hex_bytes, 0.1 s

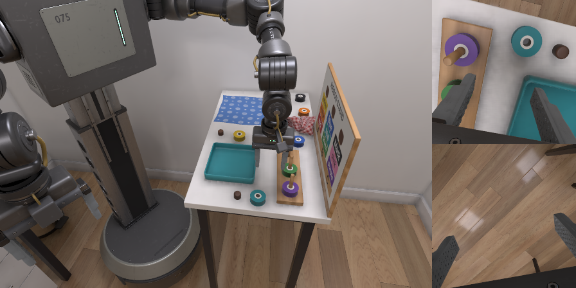R -298 403 258, 0 100 0, 68 0 73, 110. L 132 546 564, 0 100 -1, -98 0 19, 64. Base. Camera 1451, -4 63 77, 100 6 0

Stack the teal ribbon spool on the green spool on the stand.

8008008008008008000008888588B98067FC8046AC800800800
